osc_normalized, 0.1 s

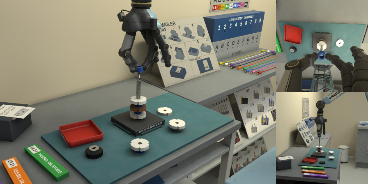R 637 37 219, 1 0 -100, -1 -100 0, 20, tips 0 -24 175, 30 98 175, 0 20 177, -30 97 176. Camera -60 639 505, 70 -60 -38, -65 -76 2

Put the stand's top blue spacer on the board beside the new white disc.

[0.059, -0.085, 0.007, 0.000, 0.000, 0.000, 0.93, 0.000, 0.000, 0.000, 0.000, -0.008, 0.003, 0.000, 0.000, 0.000, 0.000, 0.000, 0.000]
